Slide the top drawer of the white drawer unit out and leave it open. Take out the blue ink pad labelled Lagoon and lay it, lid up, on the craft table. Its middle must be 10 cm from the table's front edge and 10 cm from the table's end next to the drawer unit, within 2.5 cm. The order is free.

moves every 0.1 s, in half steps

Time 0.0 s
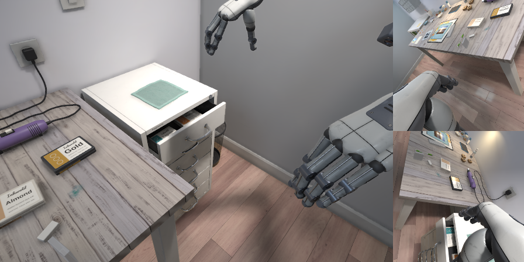C539 R523554400500600500403500477096t515488623i521606624m504606625r487607622l472604602e612511423 L549568304501600500597499523096t515512623i521394624m504394625r487393622l472396602e564505243

hold
R500504500 L500504500
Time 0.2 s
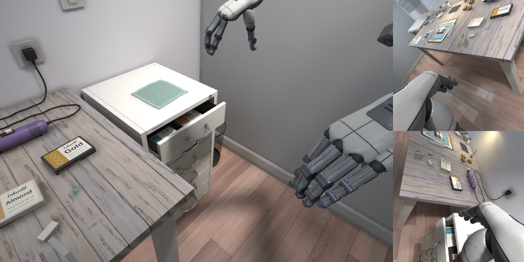C539 R523554400500600500403500477096t515488623i521606624m504606625r487607622l472604602e612511423 L549568304501600500597499523096t515512623i521394624m504394625r487393622l472396602e564505243

R500514500e500514500 L500514500e500514500
R500528500e500530500 L500528500e500528500
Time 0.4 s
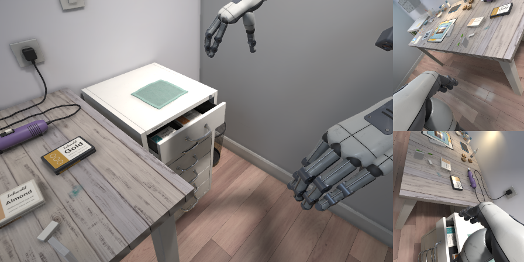C539 R523557400500600500403500477096t515488623i521606624m504606625r487607622l472604602e612512423 L549570304501600500597499523096t515512623i521394624m504394625r487393622l472396602e564506243

R500538500e500540500 L500538500e500538500
R500546500e500542500 L500546500e500544500
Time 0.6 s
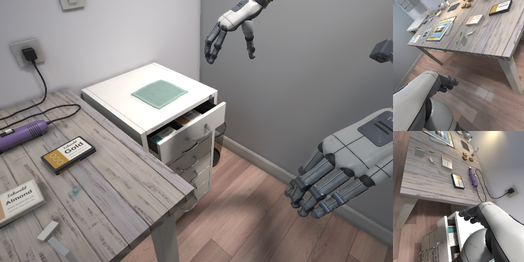C539 R523560400500600500403500477096t515488623i521606624m504606625r487607622l472604602e612516423 L549573304501600500597499523096t515512623i521394624m504394625r487393622l472396602e564510243

R500554500e500544500 L500554500e502550501
R500548500e500544500 L500548500e502546501
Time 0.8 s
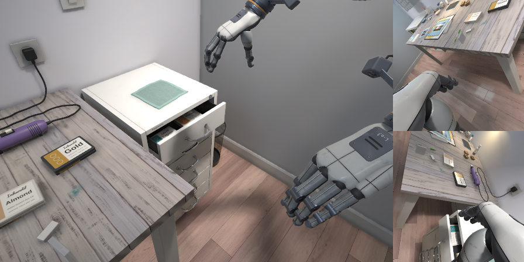C539 R523568400500600500403500477096t515488623i521606624m504606625r487607622l472604602e612521423 L549581304501600500597499523096t515512623i521394624m504394625r487393622l472396602e564516243

R500540500e500542500 L500542500e500542500
R500540500e500542500 L500540500e500542500
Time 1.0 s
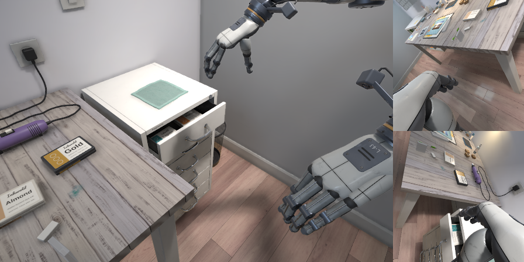C539 R523571400500600500403500477096t515488623i521606624m504606625r487607622l472604602e612526423 L549584304501600500597500523096t515512623i521394624m504394625r487393622l472396602e564520243

R500542500e500542500 L500542500e500542500
R500540500e500540500 L500540500e500540500
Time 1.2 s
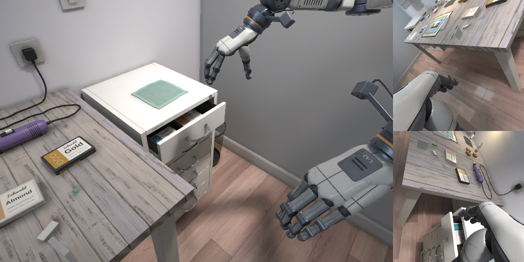C539 R523577400500600500403500477096t515488623i521606624m504606625r487607622l472604602e612530423 L549590304501600500597499523096t515512623i521394624m504394625r487393622l472396602e564525243

R500540500e500540500 L500540500e500540500
R500540500e500540500 L500538500e500540500
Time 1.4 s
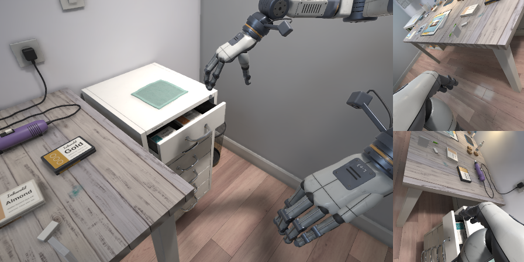C539 R523581400500600500403500477096t515488623i521606624m504606625r487607622l472604602e612535423 L549594304501600500597500523096t515512623i521394624m504394625r487393622l472396602e564530243

R500540500e500542500 L500538500e500540500
R500538500e500540500 L500538500e500540500
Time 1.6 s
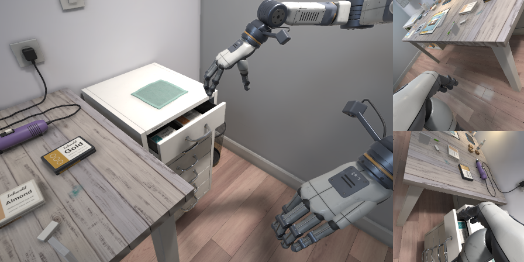C539 R523586400500600500403500477096t515488623i521606624m504606625r487607622l472604602e612539423 L549599304501600500597500523096t515512623i521394624m504394625r487393622l472396602e564534243

R500532500e500540500 L500534500e498536499
R500520500e499532502 L500522500e498526499
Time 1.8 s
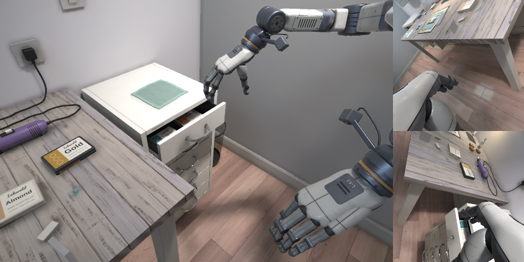C539 R523589400500600500403500477096t515488623i521606624m504606625r487607622l472604602e612544423 L549602304501600500597499523096t515512623i521394624m504394625r487393622l472396602e564538243

hold
R500502500
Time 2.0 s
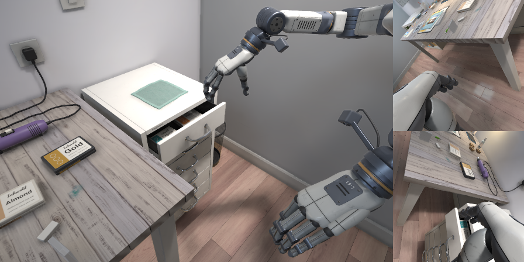C539 R523589400500600500403500477096t515488623i521606624m504606625r487607622l472604602e612546423 L549602304501600500597499523096t515512623i521394624m504394625r487393622l472396602e564540243

hold
hold
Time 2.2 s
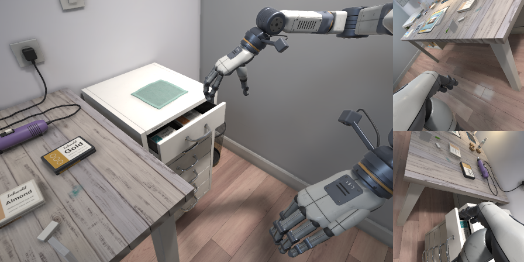C539 R523589400500600500403500477096t515488623i521606624m504606625r487607622l472604602e612546423 L549602304501600500597499523096t515512623i521394624m504394625r487393622l472396602e564540243

L500502500
R500504500500502500500
R498512503500512500500e499514494
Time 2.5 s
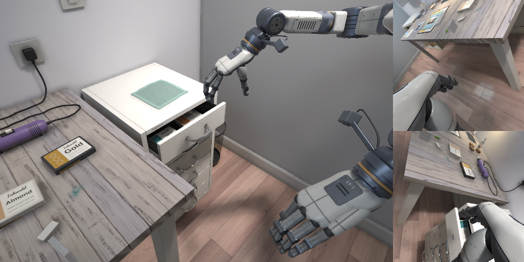C539 R523589400500600500403500477096t515488623i521606624m504606625r487607622l472604602e612546423 L549602304501600500597499523096t515512623i521394624m504394625r487393622l472396602e564540243

R494522505500522500500e500526490
R493530507500528500500
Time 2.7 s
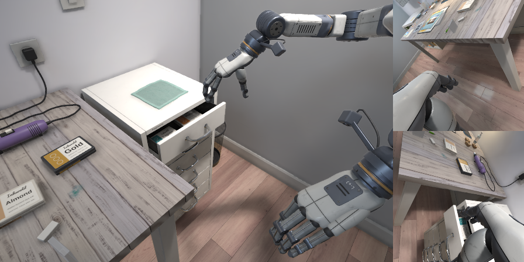C539 R522592401500600500401500486096t515488623i521606624m504606625r487607622l472604602e611548422 L549602304501600500597499523096t515512623i521394624m504394625r487393622l472396602e564539243

R493536507500530500500
R493536507500532500500
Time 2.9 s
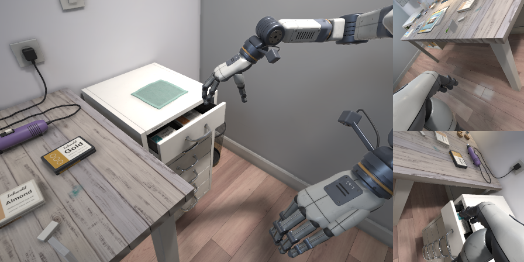C539 R522596402500600500400500497096t515488623i521606624m504606625r487607622l472604602e611550421 L549603304501600500597499523096t515512623i521394624m504394625r487393622l472396602e564539243

R492534509500534500500
R492536509500534500500
